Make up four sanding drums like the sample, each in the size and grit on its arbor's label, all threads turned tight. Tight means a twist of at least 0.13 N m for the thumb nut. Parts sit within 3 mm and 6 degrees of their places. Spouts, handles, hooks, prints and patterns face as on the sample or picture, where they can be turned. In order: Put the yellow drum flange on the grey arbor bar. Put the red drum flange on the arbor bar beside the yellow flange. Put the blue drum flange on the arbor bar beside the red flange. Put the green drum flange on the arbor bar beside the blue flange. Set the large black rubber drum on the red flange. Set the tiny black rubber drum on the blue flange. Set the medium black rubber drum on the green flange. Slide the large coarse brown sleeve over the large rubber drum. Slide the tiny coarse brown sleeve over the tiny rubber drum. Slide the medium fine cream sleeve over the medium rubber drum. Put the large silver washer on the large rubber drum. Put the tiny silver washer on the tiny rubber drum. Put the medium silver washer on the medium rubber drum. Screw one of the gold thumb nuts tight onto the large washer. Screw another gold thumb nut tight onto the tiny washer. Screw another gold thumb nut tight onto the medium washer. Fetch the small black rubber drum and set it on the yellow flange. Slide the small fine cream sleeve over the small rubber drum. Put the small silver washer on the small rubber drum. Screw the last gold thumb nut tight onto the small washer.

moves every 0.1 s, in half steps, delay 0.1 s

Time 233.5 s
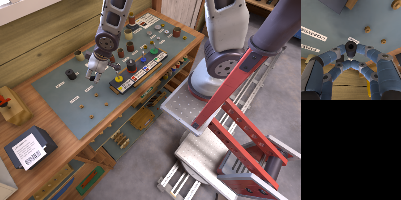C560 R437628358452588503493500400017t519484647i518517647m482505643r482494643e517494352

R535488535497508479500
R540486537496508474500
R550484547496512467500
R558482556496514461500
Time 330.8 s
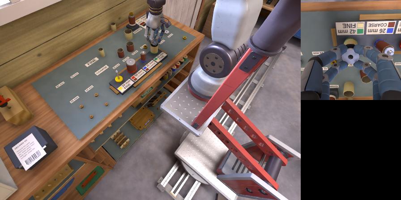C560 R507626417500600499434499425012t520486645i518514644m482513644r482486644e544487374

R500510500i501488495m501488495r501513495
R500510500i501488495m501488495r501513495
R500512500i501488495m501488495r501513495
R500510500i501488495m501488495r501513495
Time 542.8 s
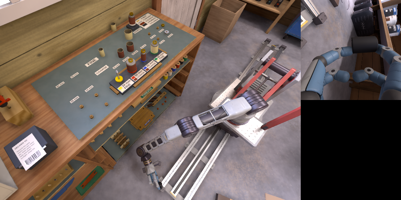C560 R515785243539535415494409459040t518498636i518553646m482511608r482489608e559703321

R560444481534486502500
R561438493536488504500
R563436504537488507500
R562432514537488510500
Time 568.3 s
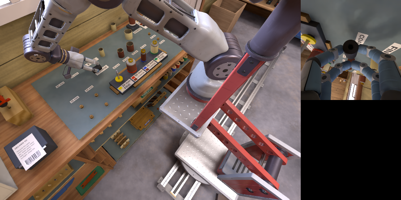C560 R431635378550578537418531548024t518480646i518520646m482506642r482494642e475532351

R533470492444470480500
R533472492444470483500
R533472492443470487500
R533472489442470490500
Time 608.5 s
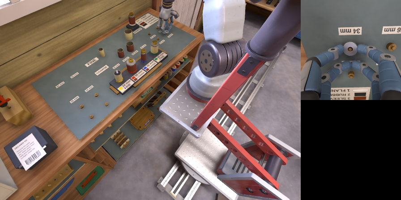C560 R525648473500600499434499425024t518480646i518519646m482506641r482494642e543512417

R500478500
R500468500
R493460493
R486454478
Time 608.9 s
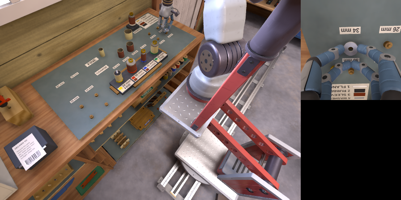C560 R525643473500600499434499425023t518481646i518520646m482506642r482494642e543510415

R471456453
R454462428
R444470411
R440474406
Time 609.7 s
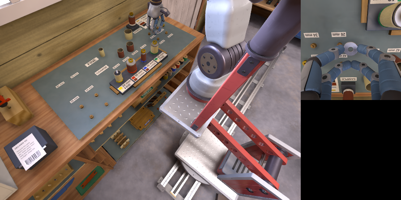C560 R506629444501600499434500425023t518481646i518520646m482506642r482494642e538496391

R438482405
R440482406
R440480406
R441480405
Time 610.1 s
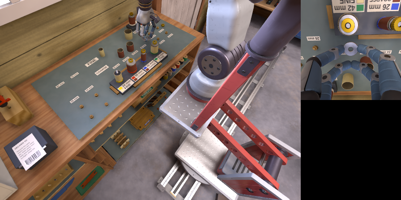C560 R493625424501600500434500425023t518481646i518520646m482506642r482494642e536492379

R440480403
R438482405
R441482405
R441482405
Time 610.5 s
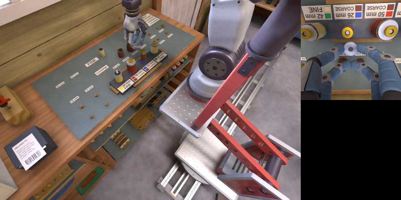C560 R481621403501600500434500425023t518481646i518520646m482506642r482494642e534490368

R438482405
R438488405
R442496409
R446506417
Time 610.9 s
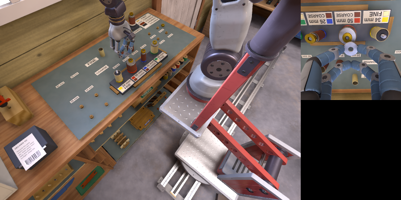C560 R468618383501600500434501425023t518481646i518520646m482506642r482494642e531490360

R459518434
R474528456
R484528477
R492522491
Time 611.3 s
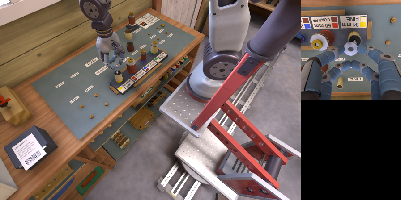C560 R459621369501600500434500425023t518481646i518520646m482506642r482494642e524492356

R499512499
hold
R500500500
hold
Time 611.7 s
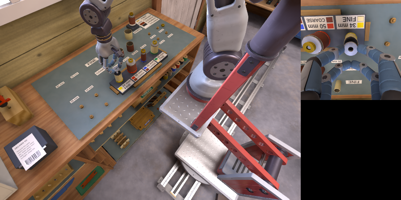C560 R458624368501600499434500425023t518481646i518520646m482506642r482494642e521493356

hold
R501502499
R501508499
R501510499
R501510499
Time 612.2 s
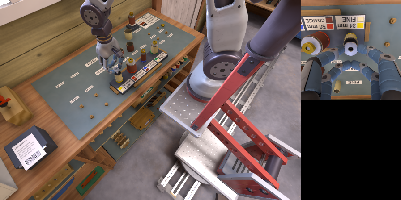C560 R458625368501600499434500425023t518481646i518520646m482506642r482494642e521493356

R500510500
R500512500
R500510500
R500510500
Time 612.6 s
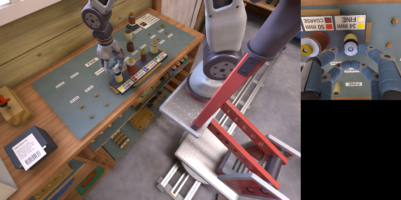C560 R458627368501600499434500425023t518481646i518520646m482506642r482494642e520494356

R500512500
R500512500
R500508500
R500500500
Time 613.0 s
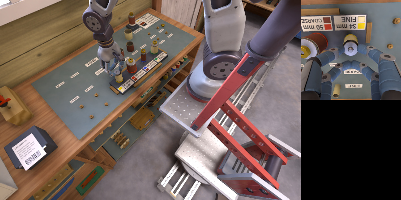C560 R458629367501600499434500425023t518481646i518520646m482506642r482494642e518495357

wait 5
Rt500513495i500481493m500494497r500506497
Rt500506498i500491498m500497499r500503499
Rt500499500i500500501m500501500r500499500
Ri500501500
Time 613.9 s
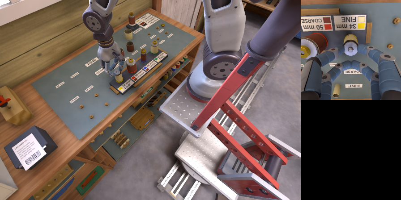C560 R458629367501600499434500425024t518481646i518520646m482506642r482494642e518495357

Rm500501500r500499500
Rt500499500i500501499m500501500r500499500
Rt500498500i500501500m500502500r500498500
Rt500494500i500505500m500507501r500493501
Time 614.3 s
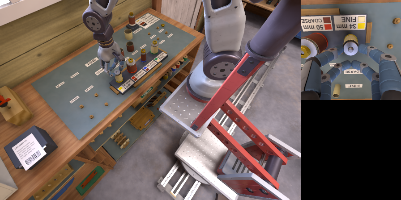C560 R458629368501600499434500425028t518479647i518522647m482508643r482492643e518495357

Ri500505500m500513503r500487503
Rt500497500i500503500m500514503r500486503
Rt500501500m500511503r500489503
R500488500i500499500
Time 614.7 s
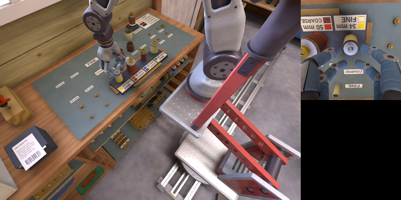C560 R458629367501600499434500425037t518473647i518527647m482518645r482482645e518495357

R501472501t500501500m500503501r500497501
R505454512501504501500m500502500r500498500
R513440526500506500500
R526440549500510500500
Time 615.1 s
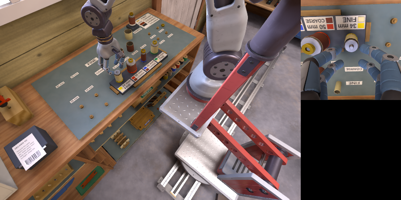C560 R459624368500600500433500426035t518475647i518526647m482524647r482476647e522493356

R537454574500516500500
R545476589500518500500
R546494596501518499500
R547506597501518499500
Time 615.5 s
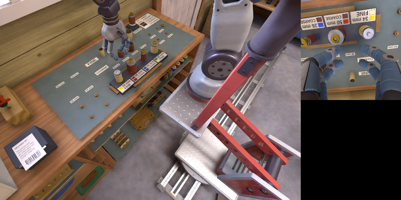C560 R466614382500600499426499433035t518475647i518526647m482525646r482475646e533489359

R549512596501520499500
R549516596501520499500
R549518596501518499500
R549518596500518500500
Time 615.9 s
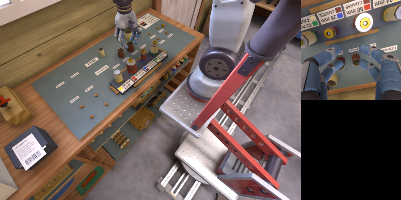C560 R476616403500600499417500444035t518475647i518526647m482525646r482475646e535489367

R548516594500518500500
R546518596501518499500
R547516597503518500500
R549518596503520500500
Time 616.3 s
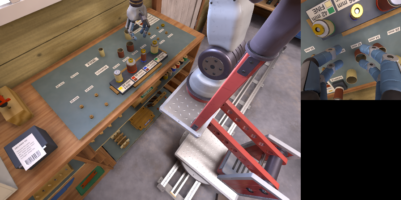C560 R486620423500600499411499455035t518475647i518526647m482525646r482475646e535492377

R549516596501520499500
R548518594501518499500
R548516594501518499500
R548516594501518499500
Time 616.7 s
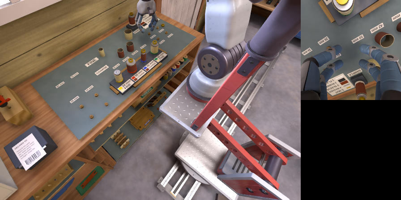C560 R497624443500600499405500468035t518475647i518526647m482525646r482475646e536496388

R549518596500518500500
R549516596500518500500
R548516594501520499500
R548518594501520499500
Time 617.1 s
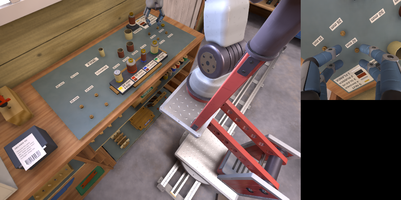C560 R507627464500600498402499481035t518475647i518526647m482525646r482475646e538502401

R548520594503518500500
R545520589501516501500
R540520580500516500500
R532520565501514499500
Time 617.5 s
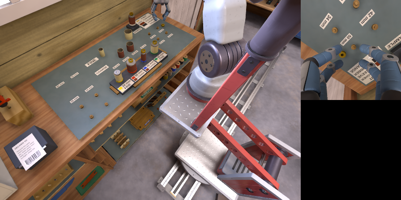C560 R517631483499600499400499495035t518475647i518526647m482525646r482475646e542510414

R524518548501510499500
R515514529
R508512515
R501506504
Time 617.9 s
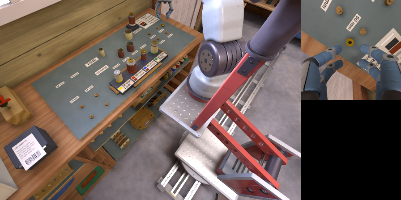C560 R522635494500600499400500502035t518475647i518526647m482525646r482475646e543516422

hold
hold
R499512499t500501500
R500526500i500498500m500498500r500502500
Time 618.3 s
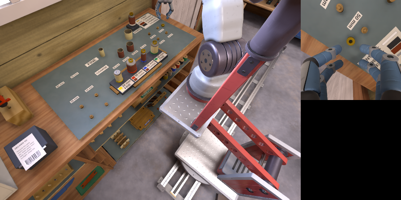C560 R523636495500600499400500502035t518475647i518526647m482525646r482475646e543517423

R500540500t500506498i500491498m500492498r500508498
R500544500t500501500i500499500m500499500r500501500
R500540500t500505499i500493498m500493498r500507498
R500532500t500498501i500502501m500502501r500498501
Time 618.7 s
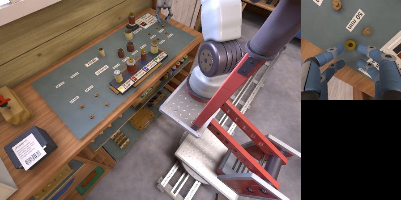C560 R523644495500600499400500502028t518478646i518521646m482521646r482479646e542520425

R500522500i500502501m500502501
R500512500
R500504500
hold
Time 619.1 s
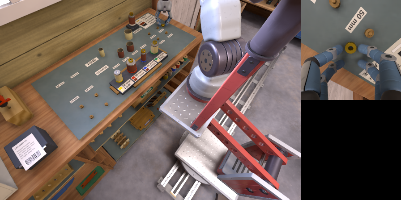C560 R523648495500600499400500502030t518477646i518523647m482523646r482478646e542523427

hold
Rt500501500i500498500m500498500r500501500
Rt500505500i500494500m500495500r500505500
Rt500508500i500491500m500492500r500508500
Rt500511500m500490500r500511500
Rt500502500i500499500m500495500r500505500
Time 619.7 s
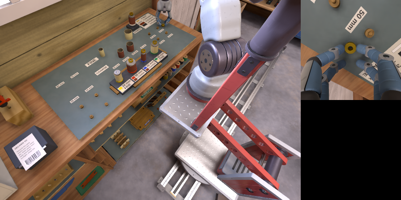C560 R523648495500600499400500502021t518482647i518518647m482518647r482483646e542523428

Rt500499499m500495500r500505500
Rt500506498i500489496m500495498r500505498
Rt500512495i500482493m500488494r500512494
Rt500517493i500477490m500483491r500517491
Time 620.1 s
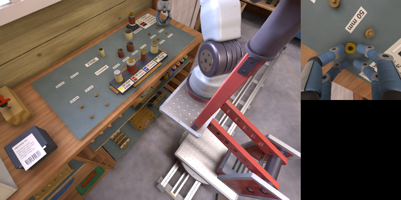C560 R523648495500600499400500502019t518483647i518517647m482511646r482490646e542523428

R499490499t500516494r500513494
R496476493m500489495
R490462477500492500500
R480454456500482500500
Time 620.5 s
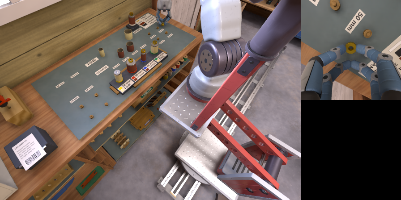C560 R522645494500600499400500502017t519484647i518517647m482506643r482495643e542521426

R468454432500464500500
R461458414500448500500
R455466403500440500500
R454474401500438500500
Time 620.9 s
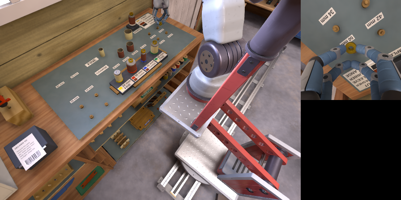C560 R515636479500600500404500472017t519484647i518517647m482506643r482495643e540511415

R453478400499438499500
R453480400499438499500
R453480397497438500500
R454480399499438501500
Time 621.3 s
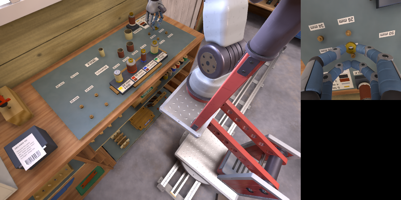C560 R504631455501600500430500428017t519484647i518517647m482506643r482495643e536500398

R453480400499438501500
R453480400500438500500
R453480400499438499500
R454480399499440499500
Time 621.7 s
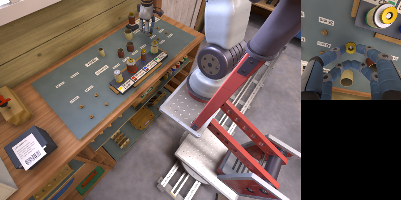C560 R495627436501600500464501407017t519484647i518517647m482506643r482495643e535495387

R453482400499440501500
R453480400499438501500
R453480400497438500500
R454480399497438500500
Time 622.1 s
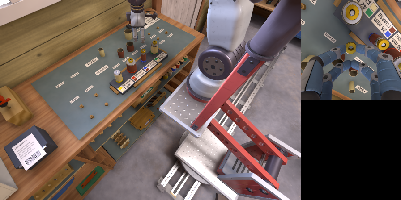C560 R485623414501600500509500400017t519484647i518517647m482506643r482495643e534491375

R454480399499438501500
R454480399500440500500
R453482400499440499500
R451482398497438500500
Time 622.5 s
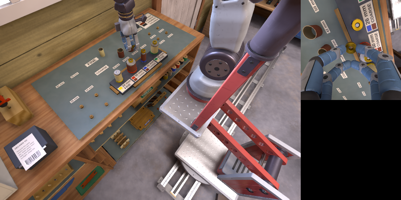C560 R474618390501600501557500418017t519484647i518517647m482506643r482495643e534489362

R453486397497438500500
R454490399499440501500
R457502407499444501500
R463510420497450500500
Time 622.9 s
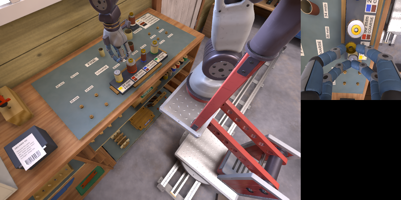C560 R465616372501600500584499446017t519484647i518517647m482506643r482495643e532489356

R473524443497460500500
R483530464499472501500
R492526483500486500500
R497514494
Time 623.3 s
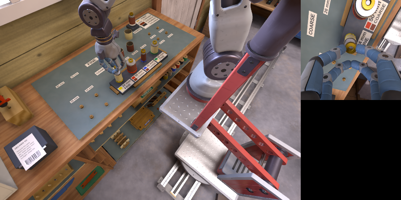C560 R460621361501600500595499470017t519484647i518517647m482506643r482495643e526491353

R499506501
hold
hold
hold
R500502500
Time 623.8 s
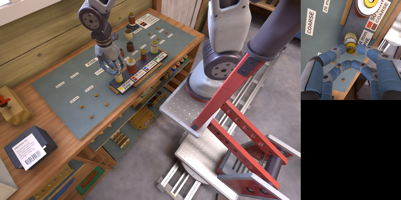C560 R460622360501600500595499470017t519484647i518517647m482506643r482495643e524492353

R500506497
R499508496
R499508499
R500508500
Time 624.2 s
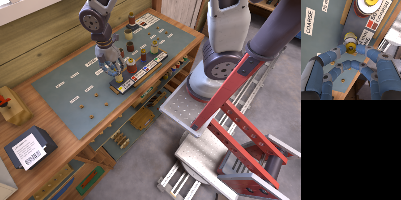C560 R460624360501600500595499470017t519484647i518517647m482506643r482495643e523492353

R500510500
R500508500
hold
hold
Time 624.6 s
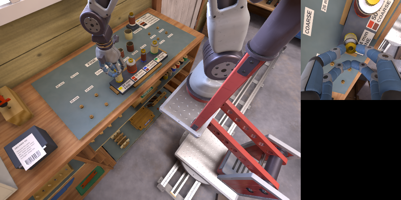C560 R460625360501600500595499470017t519484647i518517647m482506643r482495643e522492353

R493502504500548500500t500508498i500489497m500495498r500505498
R487502506500594500500t500501500i500499500m500499500r500501500
R487502512500614500500t500500499i500499500m500500499r500500499
R491502514500616500500t500500499i500499500m500499500r500501500
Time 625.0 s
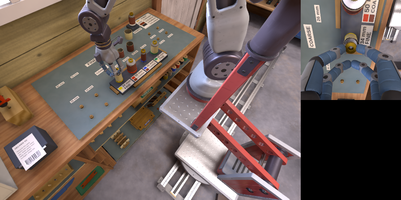C560 R458625361501600500574499433019t519483647i518518647m482507644r482494644e521493353

R492504515500618500500
R496502517500616500500t500502500r500501500
R500502518500616500500t500504499i500494498m500502501r500498501
R505500517500616500500t500508497i500489496m500498499r500503499
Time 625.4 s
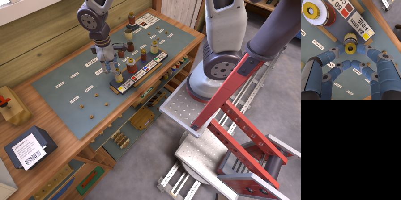C560 R457625365501600500499500400021t518481647i518518647m482507644r482493644e520494355

R509500516500616500500t500507497r500503499
R511500515501616499500t500506498i500492497m500498500r500502500
R514500512501616499500m500499500
R517500509501616501500i500492497
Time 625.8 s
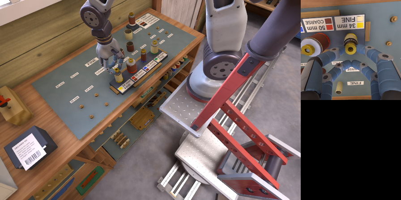C560 R459626368502600500424501435019t518482647i518517647m482508645r482493644e520493356

R518500505501616501500r500501499
R518500500500616500500t500504499i500492498r500500499
R519500497500616500500i500493498m500501500r500499500
R517500492500616500500
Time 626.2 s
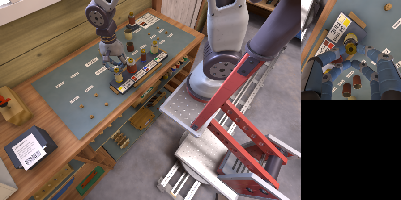C560 R462626369501600500401501514020t518482647i518518647m482508645r482493644e523492356

R516500491500616500500
R513500488500616500500t501503499i500493498
R509500483500616500500
R507500481500616500500r500499500
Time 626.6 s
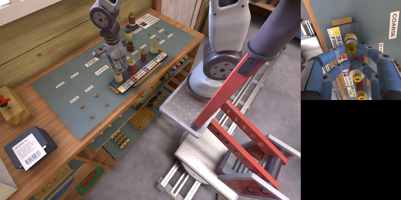C560 R465626367501600500445501584020t518483647i518518647m482508645r482492645e525491356

R504500480500616500500t500503499
R500500482500616500500
R494500481500616500500
R492500483500616500500m500499500r500501500
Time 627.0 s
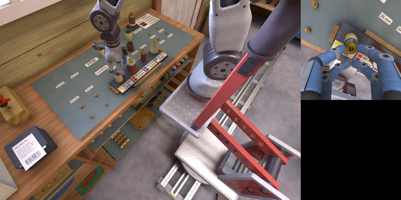C560 R466626363501600500527500596020t519483647i518519647m482508645r482492645e526491354

R489500485500616500500t500503499i499491497
R485500486500616500500
R483500491500616500500
R483500493500608500500i499492498
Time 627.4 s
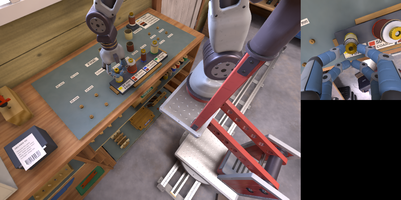C560 R463626360501600500590499544020t519483647i518519647m482508645r482492645e524491353

R489500497500568500500i499493498m500501500
R494500500500526500500t500503499r500499500
hold
R500500500
